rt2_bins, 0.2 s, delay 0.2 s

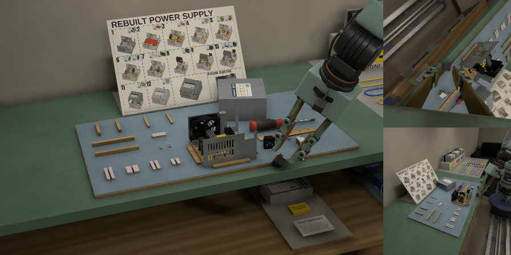R 906 123 64, 43 -17 -89, 83 -33 46, 38. Base. Camera 847 1460 816, 20 -86 -46, -98 -21 -3

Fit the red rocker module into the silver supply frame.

0 133 127 119 129 130 126 200 128 128 128
